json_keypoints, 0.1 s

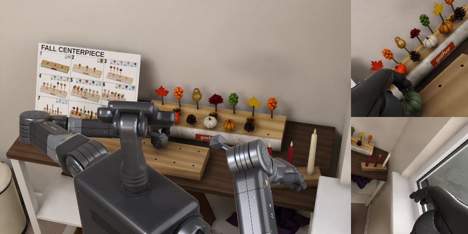R 187 -261 460, 0 0 -100, 100 0 0, 96, tips 15 -12 123, 21 106 124, 4 106 125, -13 107 122, -28 104 102. L 426 405 68, 23 8 -97, -92 -32 -24, 37, tips 15 -21 124, 24 -73 125, 6 -73 125, -10 -40 63, -21 -40 57. Base. Camera -560 -802 1446, 51 58 -63, 72 -69 -6
{"right": {"points": [186.4, -261.7, 579.8, 128.5, -261.5, 459.8, 244.5, -261.5, 459.9], "thumb": [15.0, -12.1, 123.1], "index": [21.1, 105.7, 124.2], "middle": [3.9, 106.3, 125.3], "ring": [-12.5, 106.7, 121.6], "little": [-28.2, 104.4, 102.2]}, "left": {"points": [398.4, 395.2, 184.0, 400.0, 395.6, 60.7, 452.0, 413.7, 74.5], "thumb": [15.3, -21.1, 123.9], "index": [23.6, -72.5, 125.1], "middle": [5.8, -73.2, 125.1], "ring": [-9.8, -39.9, 63.2], "little": [-21.3, -39.7, 56.7]}, "base": [0.0, 0.0, 0.000]}

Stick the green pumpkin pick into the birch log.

{"right": {"points": [186.6, -261.7, 579.8, 128.6, -261.5, 459.8, 244.6, -261.5, 459.8], "thumb": [14.9, -12.0, 123.1], "index": [21.1, 105.6, 124.3], "ring": [-12.6, 106.7, 121.6]}, "left": {"points": [398.5, 395.3, 193.1, 407.0, 398.1, 71.6, 445.1, 411.4, 81.7], "thumb": [15.8, -30.1, 122.5], "index": [23.2, -66.5, 124.0], "middle": [5.6, -67.4, 123.6], "ring": [-9.8, -40.0, 61.2], "little": [-20.3, -40.7, 54.7]}, "base": [0.0, 0.2, 0.000]}
